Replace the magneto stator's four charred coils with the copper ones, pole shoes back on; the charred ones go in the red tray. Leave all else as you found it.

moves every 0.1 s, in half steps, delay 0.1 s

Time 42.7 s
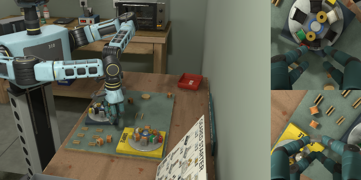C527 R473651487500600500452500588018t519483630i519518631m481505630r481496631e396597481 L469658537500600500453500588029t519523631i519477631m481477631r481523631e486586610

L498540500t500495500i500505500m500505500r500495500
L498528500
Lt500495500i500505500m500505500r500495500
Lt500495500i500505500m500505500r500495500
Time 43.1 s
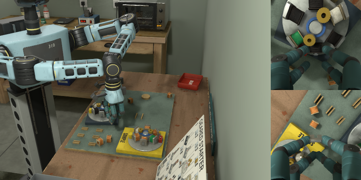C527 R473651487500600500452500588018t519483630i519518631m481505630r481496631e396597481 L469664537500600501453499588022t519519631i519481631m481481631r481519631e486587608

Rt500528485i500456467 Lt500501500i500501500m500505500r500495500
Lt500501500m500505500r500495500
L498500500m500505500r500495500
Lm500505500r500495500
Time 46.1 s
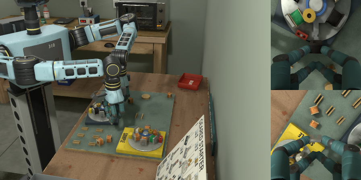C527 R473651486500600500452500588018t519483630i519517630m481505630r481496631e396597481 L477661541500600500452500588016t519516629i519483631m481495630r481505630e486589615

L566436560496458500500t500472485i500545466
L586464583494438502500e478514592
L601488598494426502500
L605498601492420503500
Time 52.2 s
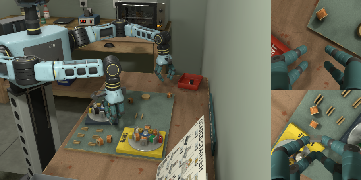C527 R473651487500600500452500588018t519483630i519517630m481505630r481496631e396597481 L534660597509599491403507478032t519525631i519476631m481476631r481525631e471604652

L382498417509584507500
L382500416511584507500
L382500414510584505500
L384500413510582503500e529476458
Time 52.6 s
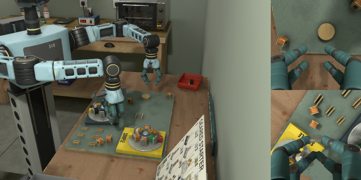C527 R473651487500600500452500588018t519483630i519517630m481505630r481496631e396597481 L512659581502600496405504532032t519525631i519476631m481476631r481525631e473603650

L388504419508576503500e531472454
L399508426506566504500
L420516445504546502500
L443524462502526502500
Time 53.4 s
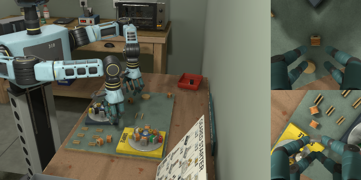C527 R473651487500600500452500588018t519483630i519517630m481505630r481496631e396597481 L491663566500600500428500569032t519525631i519476631m481476631r481525631e479599641

hold
L498516498
L496536498500498500500
L496548498
L496544498t500495500i500505500m500505500r500495500
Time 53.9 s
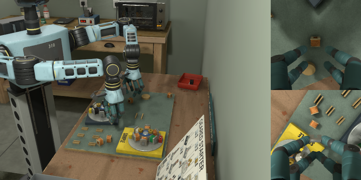C527 R473651487500600500452500588018t519483630i519517630m481505630r481496631e396597481 L491667566500600500428500569032t519525631i519476631m481476631r481525631e480600640

Ri500456465 L498530498
L498516500t500495500m500505500r500495500
Lt500495500i500505500m500505500r500495500
Lt500495500i500505500m500505500r500495500
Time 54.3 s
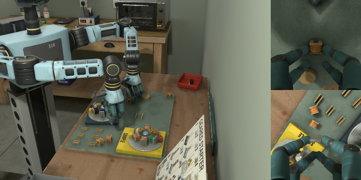C527 R473651487500600500452500588018t519482630i519517630m481505630r481496631e396597481 L491672566500600500427500569024t519520631i519480631m481480631r481521631e480600639

Lt500495500m500505500r500495500
Lt500501500i500499500m500505500r500495500
Lm500505500r500495500
Lm500505500r500495500
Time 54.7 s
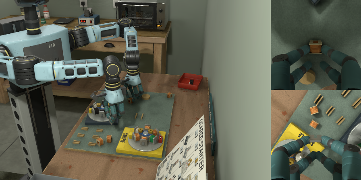C527 R473651487500600500452500588018t519482630i519517630m481505630r481496631e396597481 L491672566500600500427500569020t519518632i519481632m481485631r481515631e480600640

Li500501500m500505500r500495500
Lm500505500r500495500
Lm500505500r500495500
Lm500505500r500495500
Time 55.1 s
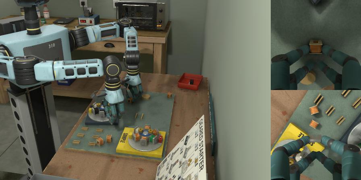C527 R473651487500600500452500588018t519482630i519517630m481505630r481496631e396597481 L491672566500600500427500569022t519519631i519480632m481491631r481509631e480600640

Lt500492497i500512496m500510495r500490495
Lt500480491i500530485m500526483r500474483
Lt500470484i500543472m500538468r500462468
Lt500469482i500545467m500540464r500460464
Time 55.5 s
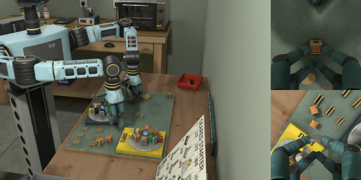C527 R473651487500600500452500588018t519482630i519517630m481505630r481496631e396597481 L491672566500600500427500569018t519517630i519483631m481495630r481506630e480600640

Lt500470483m500539465r500461465
L496494500
L496478500
L496456500
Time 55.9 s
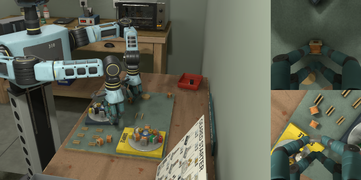C527 R473651487500600500452500588018t519482630i519517630m481505630r481496631e396597481 L491672566500600500427500569016t519516629i519483631m481496630r481505630e480600640

L498422498
L493398490500504500500e498470498
L477398457500516500500e512456467
L459420421500532500500
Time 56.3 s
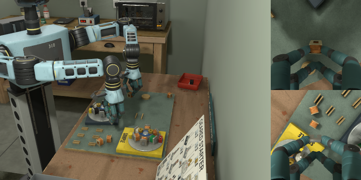C527 R473651487500600500452500588018t519482630i519517630m481505630r481496631e396597481 L491661565500600500428500569016t519516629i519483631m481496630r481505630e479598641

L443456388502544500500
L436492376500548502500
L439534400500538502500
L452566435498524502500
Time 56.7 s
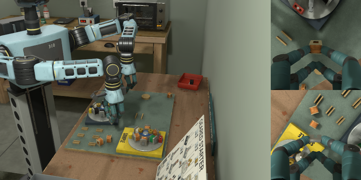C527 R473651486500600500452500588018t519482630i519517630m481505630r481496631e396597481 L484652550500600501444500583016t519516629i519483631m481496630r481505630e484590626

L466572470498510500500
L479560487e506512474
L488536495
hold
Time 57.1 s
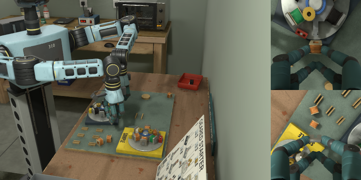C527 R473651487500600500452500588018t519482630i519517630m481505630r481496631e396597481 L477662541500600501453499588016t519515629i519483631m481496630r481505630e486591615

hold
hold
hold
L496500502498500500500
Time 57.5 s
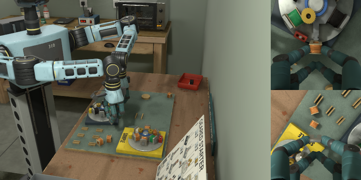C527 R473651487500600500452500588018t519482630i519517630m481505630r481496631e396597481 L477664541500600500453500588016t519515629i519483631m481496630r481505630e487591614

L494502500494500500500
L490502501490498501500
L490502499490498501500t500471484i500544466
L488500497
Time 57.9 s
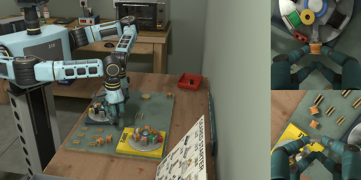C527 R473651487500600500452500588018t519482630i519517630m481505630r481496631e396597481 L476665541499600497452503588016t519516629i519483631m481496630r481505630e486592616

L488502495
L488502493
L486502493
L486500493
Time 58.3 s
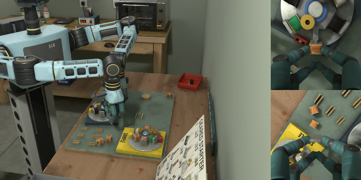C527 R473651487500600500452500588018t519482630i519517630m481505630r481496631e396597481 L474665540499600495452504588016t519516629i519483631m481496630r481505630e487592616

L484500493
L486500493
L486500493
L486500495
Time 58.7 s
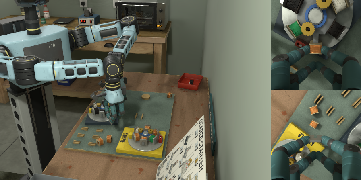C527 R473651487500600500452500588018t519482630i519517630m481505630r481496631e396597481 L472665539499600495452504588016t519516629i519483631m481496630r481505630e487592614

L486500495
L484500493
L484500493
L484498493
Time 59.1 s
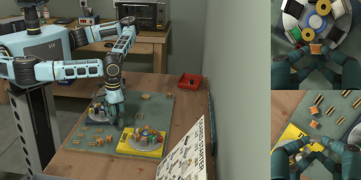C527 R473651487500600500452500588018t519482630i519517630m481505630r481496631e396597481 L471665538499600495452504588016t519516629i519483631m481496630r481505630e487592613

L486498493
L486500495
L488500495
hold
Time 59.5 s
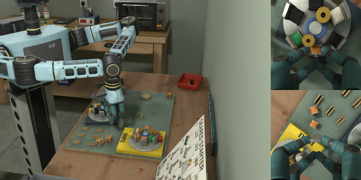C527 R473651487500600500452500588018t519482630i519517630m481505630r481496631e396597481 L469665537499600495452504588016t519516629i519483631m481496630r481505630e487592612

hold
hold
L498496500t500477489i500538475m500533474r500467474
L500494502t500491496i500517493m500514492r500486492
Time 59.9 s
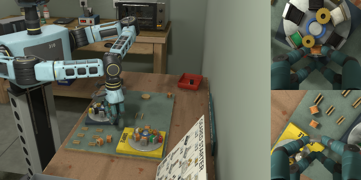C527 R473651487500600500452500588018t519482630i519517630m481505630r481496631e396597481 L469665537499600495452504588016t518516629i519483631m481496630r481505630e487592611

L502494502t500501500i500499500m500499500r500501500
L500496502t500503500i500497500m500497500r500503500
Lt500504500i500495500m500495500r500505500
L500494502t500508501i500493500m500486500r500514500
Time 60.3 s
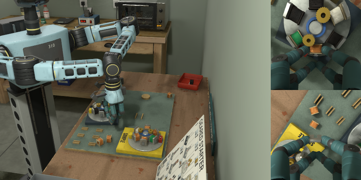C527 R473651486500600500452500588018t519482630i519517630m481505630r481496631e396597481 L469665537499600495452504588022t518519630i519480631m481493630r481508630e487592612

L502476502m500486501r500514501
R496500502 L508456505t500502501i500499500
R495498518 L531436518502492500500m500494500
R495498540 L558430532502484500500m500496500r500503500
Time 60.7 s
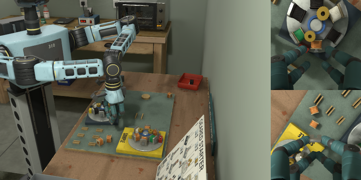C527 R473651487500600500452500588018t519482630i519517630m481505630r481496631e396597481 L470660537499600495452504588032t518524631i519476631m481480631r481520631e487591613

R495498572 L594442552504470500500i500501500r500502500e488492559
R495500603 L623464566504462500500
R494500627500502502500 L639480575506454500500
R493500643 L643486577506452500500
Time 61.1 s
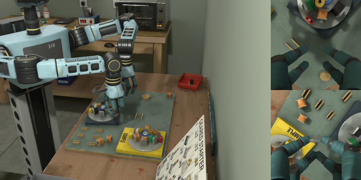C527 R473651499500600500452500588018t519482630i519517630m481505630r481496631e397596482 L487651546500600496438503578030t518523631i519477631m481477631r481523631e485590623

R492500651 L637490573506454500500
R492500649500500500500 L625490566506458498500
R491506637 L600492554504466498500
R494514617500500500500 L571494539504476498500e500494498
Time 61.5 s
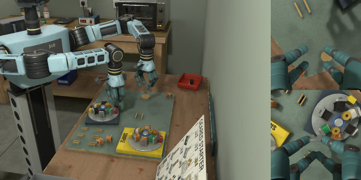C527 R472652524499600499453500588018t519482630i519517630m481505630r481496631e402596491 L510650558499600498420500560030t518523631i519477631m481477631r481523631e483593630

R493528579 L539496521502486498500e502494494
R495534542
R495528514
hold
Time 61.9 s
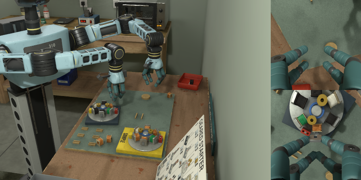C527 R472656538499600499453500588018t519482630i519517630m481505630r481496631e406597500 L517649562500600499415500553030t518523631i519477631m481477631r481523631e483592630

L498498500
hold
hold
hold
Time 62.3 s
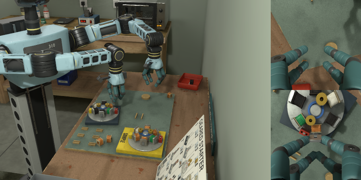C527 R472658538499600499453500588018t519482630i519517630m481505630r481496631e406598500 L517649562500600499415500553030t518523631i519477631m481477631r481523631e483592631

R494502500
R492506501500498498500
R492510501
R494512500
R494512498
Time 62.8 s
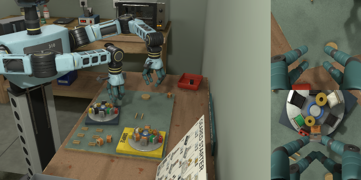C527 R471658538500600499452500588018t519482630i519517630m481505630r481496631e405599499 L517649562500600499415500553030t518523631i519477631m481477631r481523631e483592631

R494512498
R496512498
R496512500
R498512500
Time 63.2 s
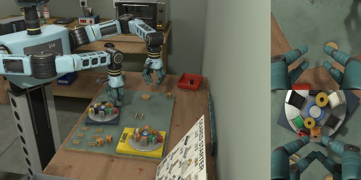C527 R471661538500600499452500588018t519482630i519517630m481505630r481496631e405600498 L517649562500600499415500553030t518523631i519477631m481477631r481523631e483592631

R496514500
R498514500
R498514500
R498514500
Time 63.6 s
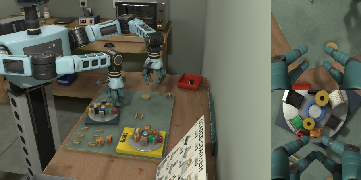C527 R471663538500600499452500588018t519482630i519516630m481505630r481496631e406601499 L517649562500600499415500553030t518523631i519477631m481477631r481523631e483592631

R498516500
R498516500
R498516498500500500500
hold
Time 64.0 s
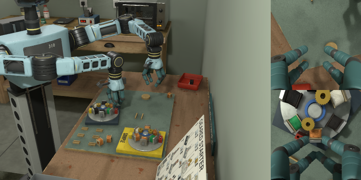C527 R471665538499600499452501588018t519482630i519516630m481505630r481496631e406602499 L517649562500600499415500553030t518523631i519477631m481477631r481523631e483592631

R498498500
R498498500
hold
hold
